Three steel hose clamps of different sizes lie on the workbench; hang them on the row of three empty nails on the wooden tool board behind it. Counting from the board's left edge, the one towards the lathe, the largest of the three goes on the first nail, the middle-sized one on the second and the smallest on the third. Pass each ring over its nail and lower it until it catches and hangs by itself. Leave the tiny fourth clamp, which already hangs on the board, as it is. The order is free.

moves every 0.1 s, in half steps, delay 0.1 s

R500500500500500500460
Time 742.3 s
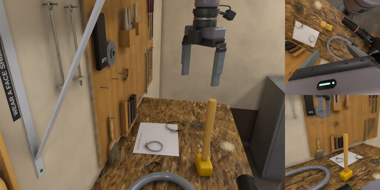C524 R541557400500600500552500415110e616494374

R497512504499502498460
R494532507499504494460
R493554512498508490500
R494574516499512487500
R496590520499520489460
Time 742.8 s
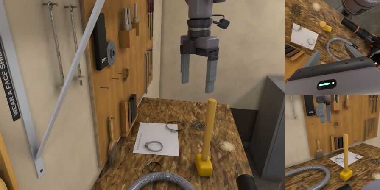C524 R540566402506600498548496413084e612496375

R498602523502530490481
R495610527506538493500
R487616528509544496500
R477612531512548503500
R466606536514554511500
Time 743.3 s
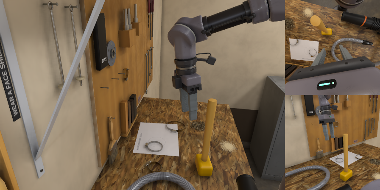C524 R538592408514599499521496402054e601504381

R452596540513556518500
R440588541513558523500
R427582543513556527500
R417578545513554532500
R418572543510546531500
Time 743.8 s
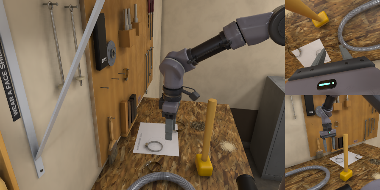C524 R522620419499600507464506407054e590516387

R427570537506536528500
R442566527503526521500
R460560519502516514500
R475552512502508510500
R486542507501504506500
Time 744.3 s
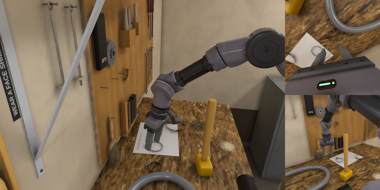C524 R507639427485598512440501420054e581531391

R493528503
hold
hold
R498498501
hold
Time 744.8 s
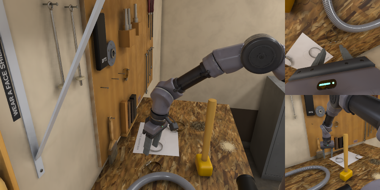C524 R506644428484598512439500421054e579535392

R498504501
R493522499
R488540499
R487550501
R490550502
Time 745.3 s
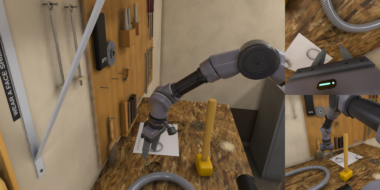C524 R504650428484598512439500421054e578539393

R492548502501502502500
R494542501
R496532502
R499522503500500500460
R498512501500500500460
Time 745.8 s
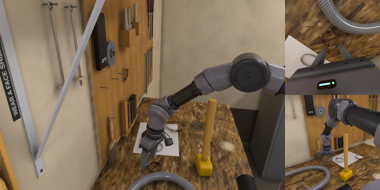C524 R502661428484598513438500421054e574549394

R500508500500500500460
hold
hold
R500498500500500500466
hold
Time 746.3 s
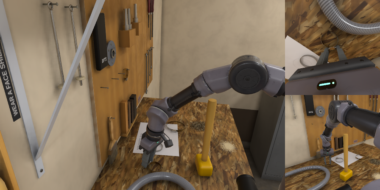C524 R502662428484598513438500421033e574551394

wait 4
R499480507501500502500
R496458515497504504500
R490440522491514509500
R480428529483526515500
R475426532474536521500
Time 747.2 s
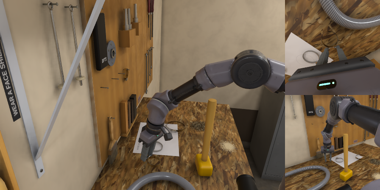C524 R501654431481598511435496424033e576546396

R476428533468542526500
R475434532463544529500
R476438529459546530500
R478440528458546528500
R480442527456544529500
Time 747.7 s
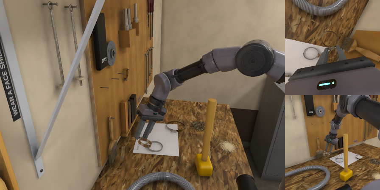C524 R495635439460592494416461461033e583540405

R483444526456544529500
R486446526455544527500
R489446527454542528500
R490448527453542526500
R493448528453542526500
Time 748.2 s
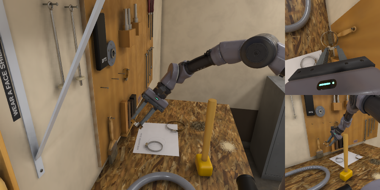C524 R490620446434573482425436517033e591537412

R495450527452542525500
R497450526452542525500
R499450527454542524500
R502450528454542524500
R504452527451542523500
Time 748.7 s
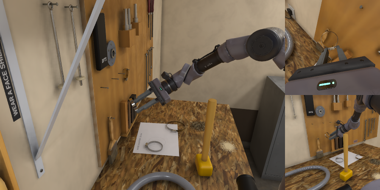C524 R489606454414548485456443570033e597532416

R505452529451544523500
R505454531455542521500
R506456528458540519500
R506460526463536520500
R502468523468532517500
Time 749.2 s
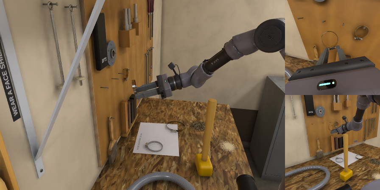C524 R490592462404527505498476597033e600525413

R497474521475526514500
R486480518482520508500
R479488512487512506500
R486494507495506503500
R495498503
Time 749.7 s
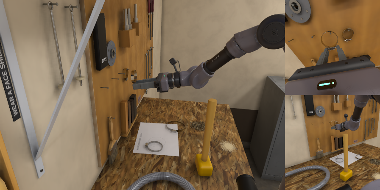C524 R488586467404519520521499598033e599523410

hold
R499500498500500500500
R494502501
R473504508
R450506515498500501500
